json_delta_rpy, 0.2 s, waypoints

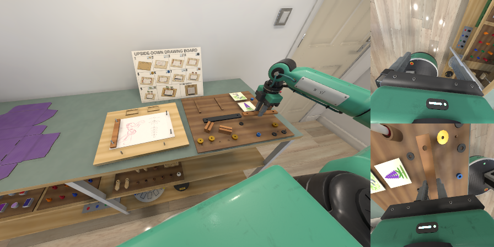R 417 -560 82, 0 0 -100, -96 29 0, 23. L 199 602 45, 0 -1 -100, 98 -19 0, 110. Base. Head -23 46. Camera 125 -32 487, 64 -27 -72, -39 -92 0

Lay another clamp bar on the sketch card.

{"right": {"position": {"x": 20.0, "y": 49.8, "z": 6.9}, "rotation": {"roll": -0.2, "pitch": 0.1, "yaw": -9.4}, "grip": 0.00}}
